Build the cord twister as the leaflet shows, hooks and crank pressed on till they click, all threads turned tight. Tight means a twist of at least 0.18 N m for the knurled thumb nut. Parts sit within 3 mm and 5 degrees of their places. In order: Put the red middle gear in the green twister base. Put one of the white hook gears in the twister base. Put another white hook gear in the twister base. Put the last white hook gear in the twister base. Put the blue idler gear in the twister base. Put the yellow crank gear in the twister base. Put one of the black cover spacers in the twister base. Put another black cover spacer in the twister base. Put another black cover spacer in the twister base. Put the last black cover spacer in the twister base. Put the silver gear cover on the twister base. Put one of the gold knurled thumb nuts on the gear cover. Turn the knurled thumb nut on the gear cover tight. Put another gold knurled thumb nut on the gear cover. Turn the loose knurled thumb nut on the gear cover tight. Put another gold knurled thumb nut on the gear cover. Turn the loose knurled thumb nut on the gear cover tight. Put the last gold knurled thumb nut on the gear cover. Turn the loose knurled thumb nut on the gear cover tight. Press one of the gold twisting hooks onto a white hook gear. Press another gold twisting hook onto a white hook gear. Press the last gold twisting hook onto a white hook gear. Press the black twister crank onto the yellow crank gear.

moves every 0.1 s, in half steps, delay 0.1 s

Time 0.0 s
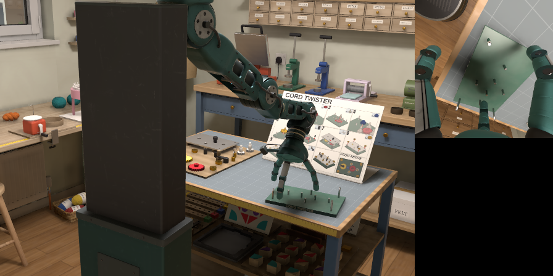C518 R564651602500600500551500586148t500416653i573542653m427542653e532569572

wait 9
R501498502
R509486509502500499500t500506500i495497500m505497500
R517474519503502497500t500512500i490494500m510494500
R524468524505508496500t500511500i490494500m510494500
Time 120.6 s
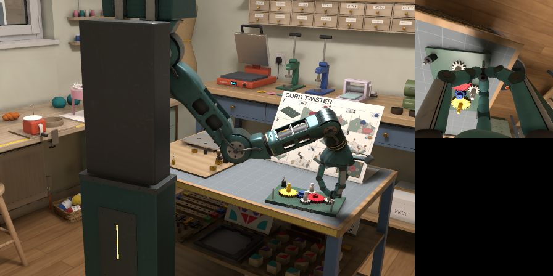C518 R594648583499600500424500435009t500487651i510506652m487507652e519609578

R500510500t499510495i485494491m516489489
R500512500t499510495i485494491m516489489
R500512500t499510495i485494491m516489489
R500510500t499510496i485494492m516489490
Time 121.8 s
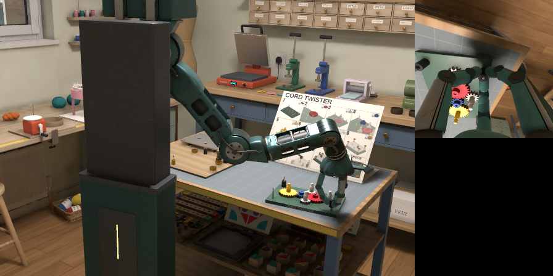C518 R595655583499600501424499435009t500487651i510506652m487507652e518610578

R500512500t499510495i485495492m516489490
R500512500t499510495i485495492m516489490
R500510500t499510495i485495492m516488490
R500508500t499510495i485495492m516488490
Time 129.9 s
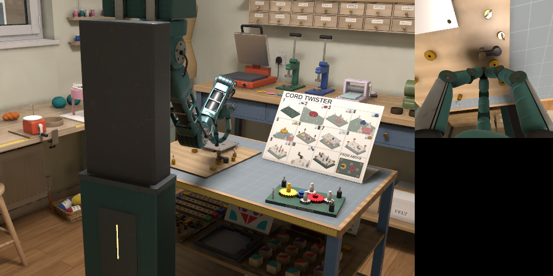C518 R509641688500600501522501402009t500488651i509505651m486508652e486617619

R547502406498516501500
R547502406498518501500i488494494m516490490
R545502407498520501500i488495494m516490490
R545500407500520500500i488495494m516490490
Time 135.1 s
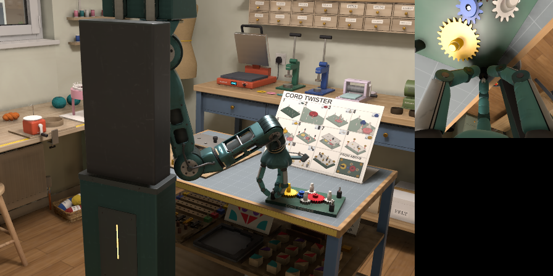C518 R552657604500600500450500413024t500480652i516510652m481511652e483626584

hold
Rt500498500i503502500
hold
R500496500
R500482500
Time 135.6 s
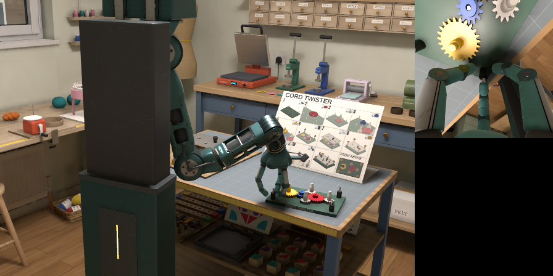C518 R552657604500600500450500413035t500475652i522513652m477513653e484626584

R499462504
R492444523500494500500
R484434545500488500500
R477444570500482500500
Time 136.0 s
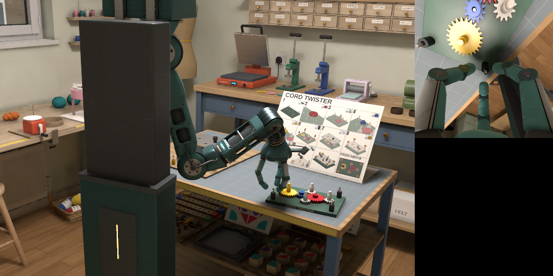C518 R551647608501600500453500412035t500475652i522513652m477513653e488625586

R471462590500476500500
R468474600501474502500
R468478600501474502500
R468480600501474502500
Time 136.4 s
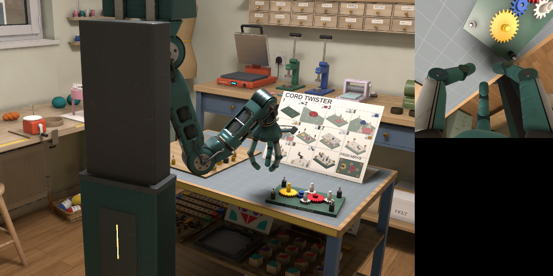C518 R545640624500600500467500406035t500475652i522513652m477513653e491624592

R468480600502476499500
R467476598502478499500
R467474598501478502500
R467474598501480502500
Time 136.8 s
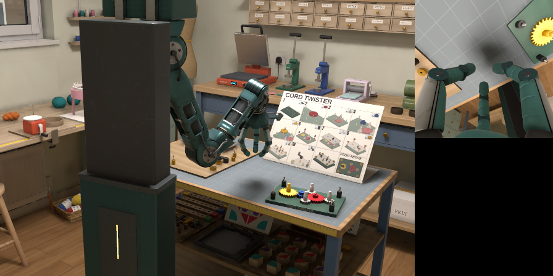C518 R537634649500600500487500401035t500475652i522513652m477513653e495620605

R469472597502480499500
R469470597502482499500
R467470598502484499500
R467470598502486499500
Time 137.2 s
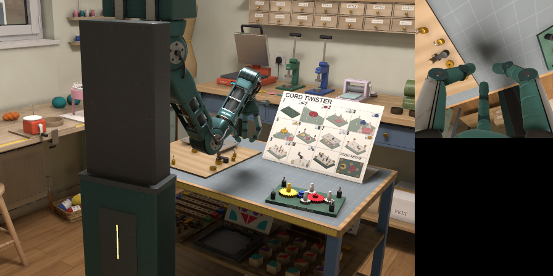C518 R530628671500600499502499400035t500475652i522513652m477513653e497613619

R467470598502486501500
R469472597501488502500
R469472597500490500500
R467472598502490499500
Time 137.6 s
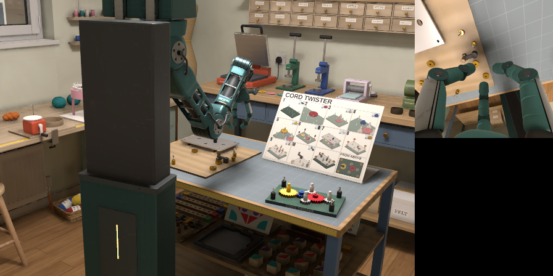C518 R522622692500600499512499401035t500475652i522513652m477513653e497604634

R467474598502490499500
R468476600502492499500
R468480600502492499500
R468482600502492499500
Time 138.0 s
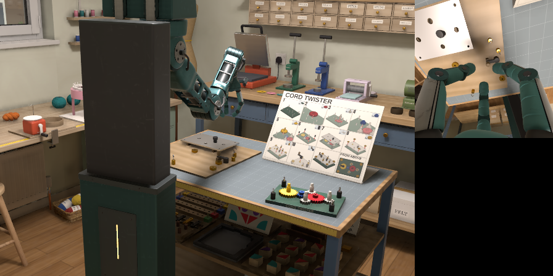C518 R516617712500600499518499402035t500475652i522513652m477513653e495594644

R470486599502494499500
R473490590502496499500
R476492578
R483496555504498499500
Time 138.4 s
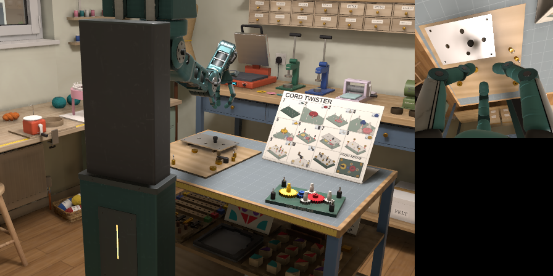C518 R509614733500600499522499403035t500475652i522513652m477513653e492576657

R490498536
R497500518
hold
hold
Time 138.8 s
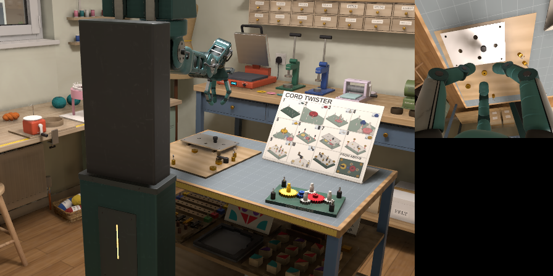C518 R505613742500600500523500403035t500475652i522513652m477513653e490563662

hold
R500502500
R500508500
R500520500e500514500
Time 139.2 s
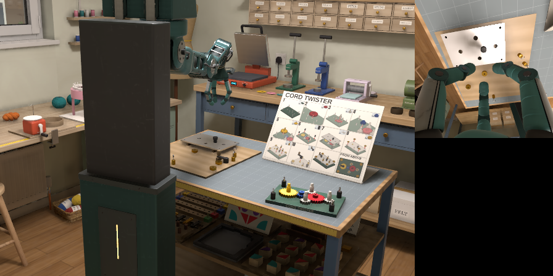C518 R506613742500600500523500403035t500475652i522513652m477513653e490564662

R500534500e500528500
R500546500e500538500
R501542502e500536500
R500536500e500536500
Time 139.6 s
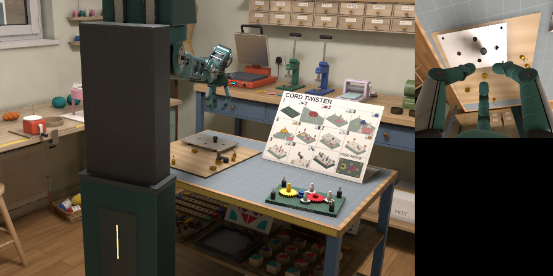C518 R506622742500600500523500403035t500475652i522513652m477513653e490571662

R500528500e500532500
R500530500e502532501
R500536500e502536499
R500536500e500536500
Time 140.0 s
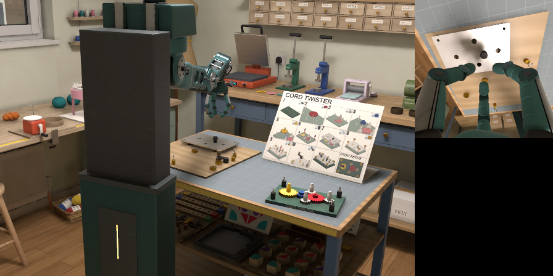C518 R506629742500600500523500403035t500475652i522513652m477513653e490579662

R500534500e500534500
R500532500e500532500
R500532500e502532499
R500532500e502534501
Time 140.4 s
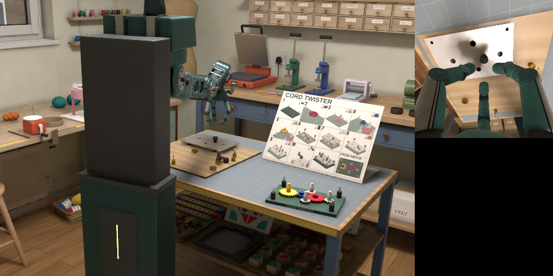C518 R506637742500600500523500403035t500475652i522513652m477513653e490586662

R500534500e502538499
R500536500e500538500
R500534500e500536500
R500522500e502530501
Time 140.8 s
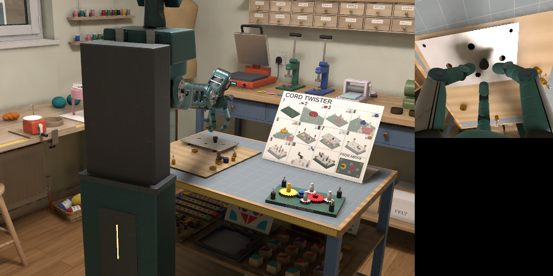C518 R506645742500600500523500403035t500475652i522513652m477513653e490594662

hold
hold
hold
hold
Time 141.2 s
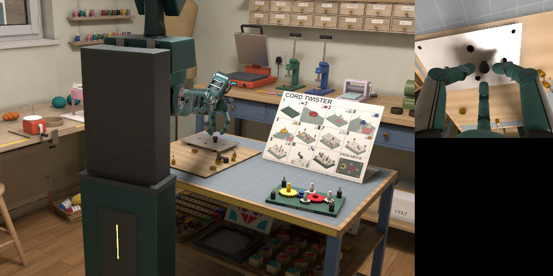C518 R506646742500600500523500403035t500475652i522513652m477513653e490596662

hold
R499516498
R499530498
R499534498
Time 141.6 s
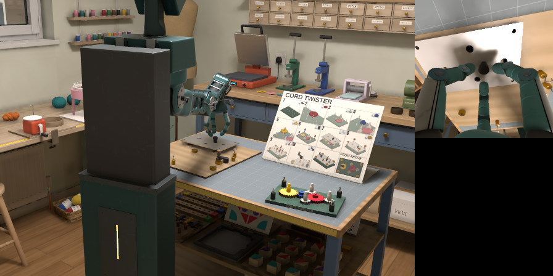C518 R506650741500600500523500403035t500475652i522513652m477513653e490598662

R500532500501500502500
R500528500
R502516499
R500508500
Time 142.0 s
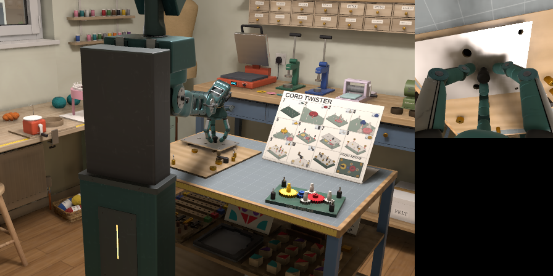C518 R506655741500600500523500403035t500475652i522513652m477513653e490599661

hold
hold
Rt500503500i498499500m503498500
R500500500t500505500i496498500m505497500
Rt500505500
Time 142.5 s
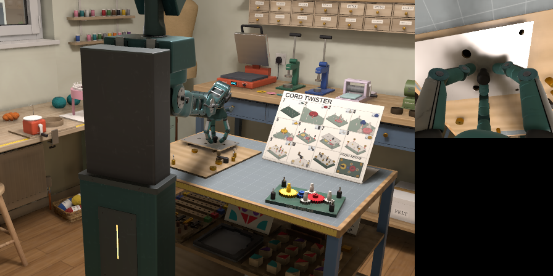C518 R506655741500600500523500403031t500477652i521512652m480512653e490599661

Rt500505500i496498500m505497499
Rt500505500i496498500m505497499
Rt500505500i496498500m505497500
Rt500505500i496498500
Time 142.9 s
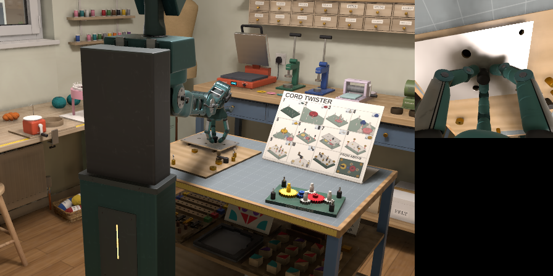C518 R506655741500600500523500403019t500483653i517510652m485508652e490599661

Rt500499500i496498500m504498500
Rt500499499i496498500m501500499
Ri496497500
Rt500511496i490494494m511493494
Rt500527486i472484478m531482477
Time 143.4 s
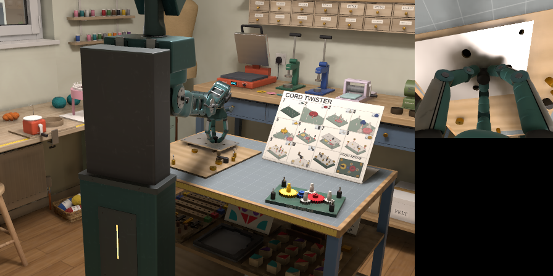C518 R506655741500600500523500403016t500482652i513507653m486508652e490599661

Rt500538473i460477457m543475456
Rt500535475i462478461m540477459
Rm540477460
Rt500533476i463479462
hold
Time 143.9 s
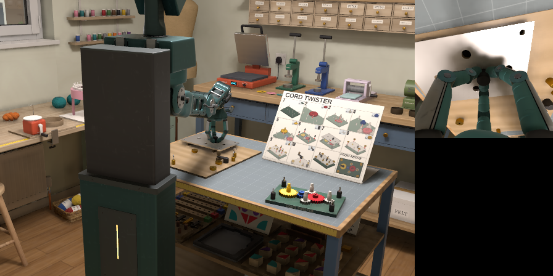C518 R506656741499600500523500403009t500487651i511506651m489506651e490599661

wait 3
R500494500
hold
hold
Ri463479463
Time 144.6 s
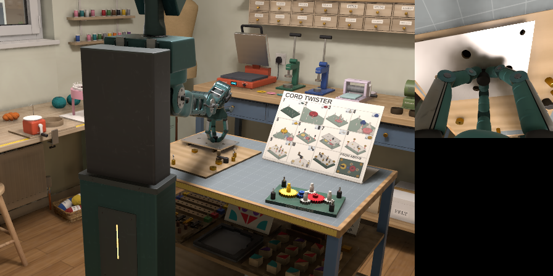C518 R506655741499600500523500403009t500487651i511506651m489506651e490599661

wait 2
R500490500
R500482500e501482502
R500472500e500470500
R499460498t500535474i461479461m541477457e500462500
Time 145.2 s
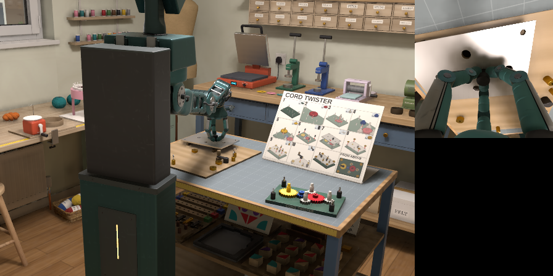C518 R506652742500600500523500403009t500487651i511506651m489506651e490595661

R499452496t500538470i458477455m544475451e500458500
R499442498i459477455e501452502
R500438500i459477455e501450502
R500438500i459477455e501452502
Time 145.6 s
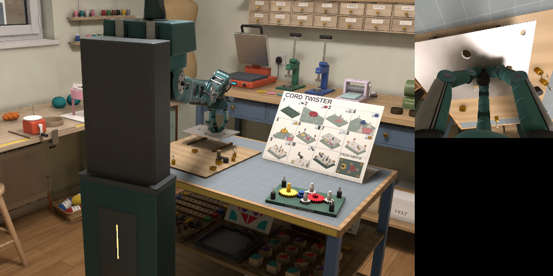C518 R506641742500600500523500403009t500487651i510506651m489506651e490585661

R499448498e500454500
R499452498e500454500
R499452498i459478455m544475450e500454500
R500452500i459478455m544475450e500454500
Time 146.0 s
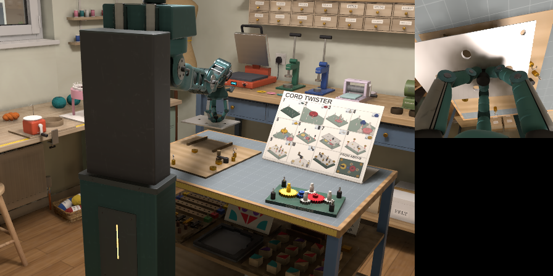C518 R506632742500600500523500403009t500487651i510506651m489506651e490578661

R499454498i459478455m544475450e500454500
R499450498i459478455m544475450e500454500
R499450498i458478455m544475450e500454500
R499452498i458478455m544475450e500454500
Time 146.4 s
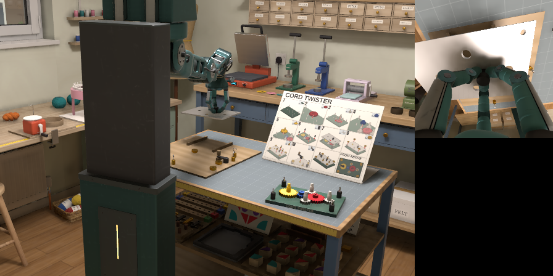C518 R506620742500600500523500403009t500487651i510506651m489506651e490565661

R499452498i458478455m544475450e500454500
R500452500i458478455m544475450e501454502
R500452500i458478455m544475450e501454502
R499450498i458478455m544475450e500454500
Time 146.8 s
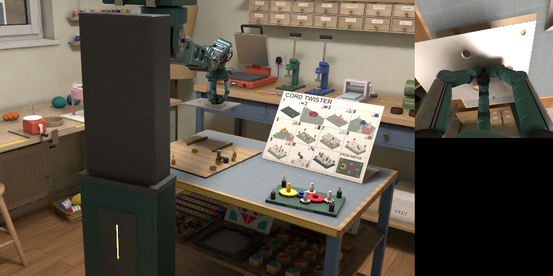C518 R506611742500600500523500403009t500487651i510506651m489506651e490555661

R499450498i458478455m544475450e502454499
R501454498i458478455m544475450e502454499
R501462498t500538469i458478456m544475450e502456499
R499470498i458478456m544475450e502464501
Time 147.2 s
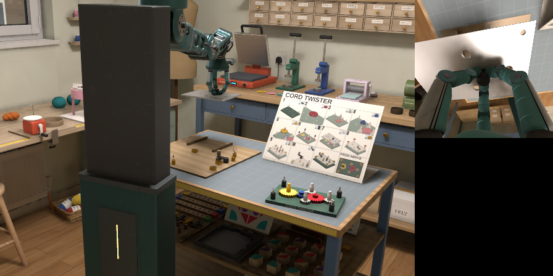C518 R506602742500600500523500403009t500487651i510506651m489506651e490548661

R499480498i458478456m544475450
Ri458478456m544475450
R500496500i458479456m544475450
Ri458479456m544476450
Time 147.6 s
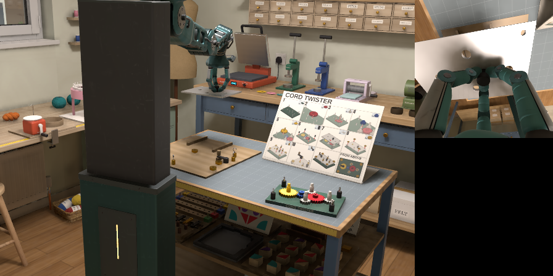C518 R506600741500600500523500403009t500487651i511506651m489506651e490543661

Ri458479456
Ri458479456
R501494496i458479456
R509494483501496502500i458479456
R521496464500494500500i458479456m544476450
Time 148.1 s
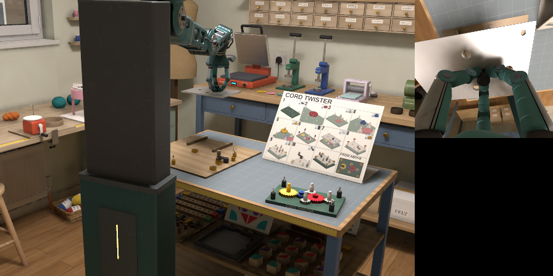C518 R506600741500600500524500403009t500487651i511506651m489506651e491546660

R534500439500492500500i458479456m544476450
R544504419501492502500i458479456m544476450
R550508411501490502500i458479456m544476450
R554512408500490500500i458479456m544476450
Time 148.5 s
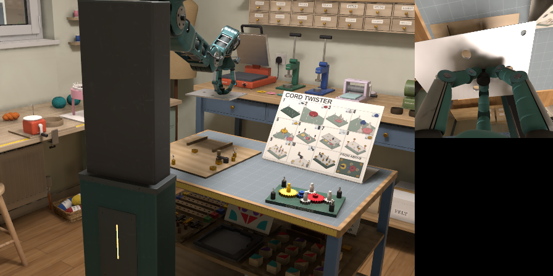C518 R514601727500600500530500404009t500487651i511506651m489506651e495563650

R554518408500490500500i458479456m544476450
R552522409501492502500i458479456m544476450
R550526409501492502500i458479456m544476450
R550528410498492501500i458479456m544476450
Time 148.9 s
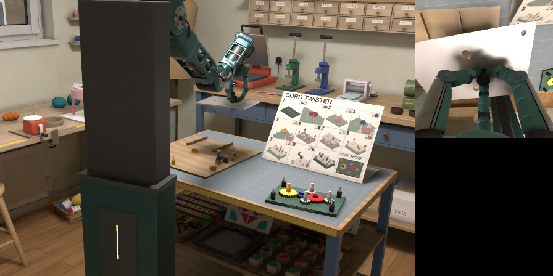C518 R524605710500600501535501406009t500487651i511506651m489506651e500573640

R552528411498494501500t499537470i458479457m544476450
R551530413500496500500t499537470i458479457m544476450
R548532412501496502500t499537470i458479457m544476450
R548532412499496502500t499537470i458479457m544476450
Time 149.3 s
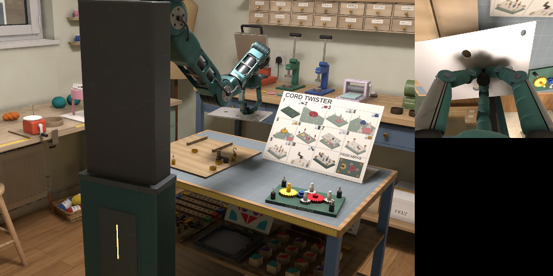C518 R537613688500600501540500408009t500487651i510506651m489506651e504583625

R551534413t499537470i458480457m544476450
R549534414500498500500t499537470i458480457m544476450
R548534412t499537470i458480457m544476450
R549534414t499537470i458480457m544476450
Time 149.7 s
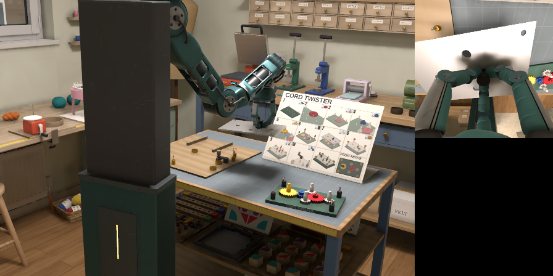C518 R547620671500600500542500409009t500487651i511506651m489506651e507586616

R548534412t499537470i458480457m544476450
R549532414t499537470i458480457m544476450
R549530414t499537470i458480457m544476450
R548528412t499537470i458480457m544476450
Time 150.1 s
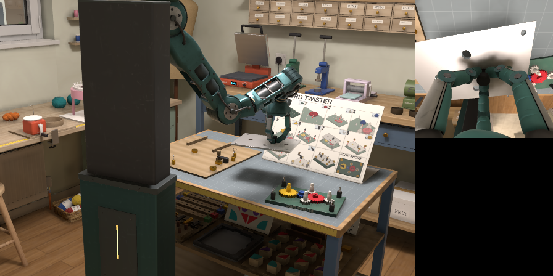C518 R558628652500600501542501409009t500487651i511506651m489506651e510589606

R548526412t499537470i458480457m544476450
R550524411t499537470i458480457m544476450
R550520410t499537470i458480457m544476450
R552518409i458480457m544476449
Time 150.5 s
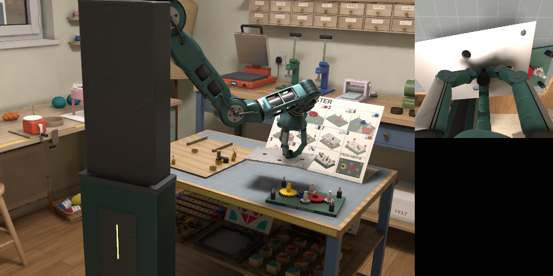C518 R570635633500600501542501409009t500487651i511506650m489506651e515588598

R552516409t499535472i458480457m545475448
R550514411t499535473i458480458m545475448
R543516422498498501500t499535473i458480458m545475448
R535520437t499535473i458480458m545475448
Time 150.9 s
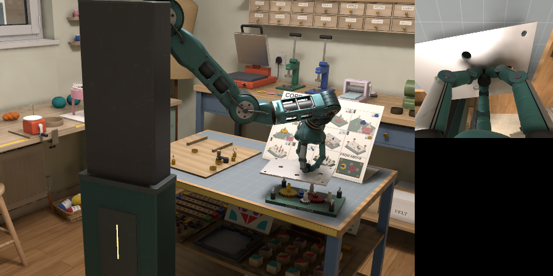C518 R583641611500600501542501409008t500489650i510506650m488507652e526580588

R520522463t499534473i458481458m545475448
R508520485t499534473i458481458m545475448
R501510498t499534473i458481457m545476447
Rt499534473i458481457m546476447
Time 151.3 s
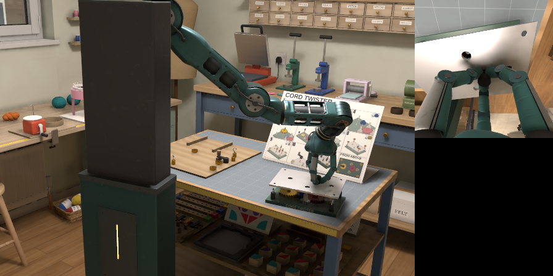C518 R587646604500600500543500410008t500489650i510506650m488507652e530576585

Rt499534473i458481457m546476447
Rt499534474i457481458m546476447
Rt499534474i457481458m546476447
Rt499534474i457481458m546476447
R498498501t499534474i457481458m546476447
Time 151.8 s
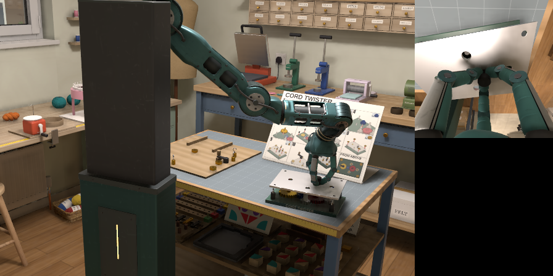C518 R587646604500600500543500410008t500489650i510506650m488507652e529576585

Rt499534474i457481458m546476447
Rt499534474i457481458m546476446
R498496501t499533474i457481458m546476446
Rt499533475i457482458m546476446
Rt499533475i457482458m546476446
R498496501497500503500t499533475i457482458m546476446
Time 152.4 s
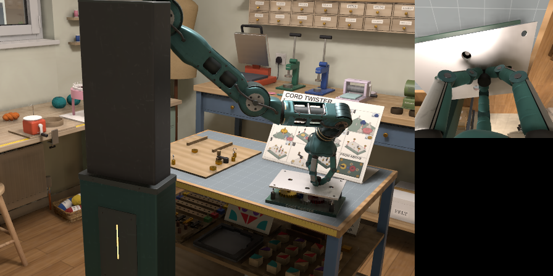C518 R587646604500600500543500410008t500489650i510506650m488507652e529576585

R498496501490502507500t499533475i457482458m546476446
R499496502490502507500t499533475i457482458m546476446
Rt499533475i457482458m546476445
Rt499533475i457482458m546476445
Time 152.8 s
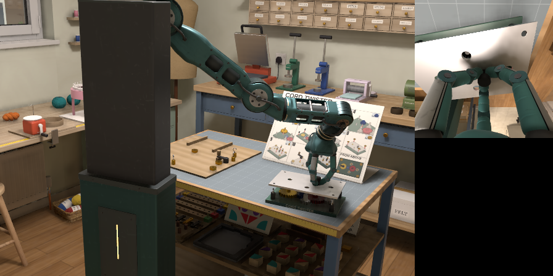C518 R586646604496600494542496409008t500489650i510506650m488507652e532573587

R498496499500500500500t499533475i457482458m546476445
R498496499t499533476i457482458m546476445
Rt499532476i457482458m546476445
R500498500t499532476i457482458m546476445
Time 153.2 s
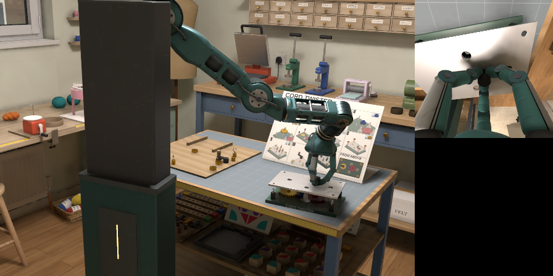C518 R586646604496600493542496409008t500489650i510506650m488507652e531574587

R498504501t499532476i457482458m546476445
R498508501t499532476i457483458m546476444
R498508501t499532476i457483458m546476444
R500506500t499532476i457483458m546476444
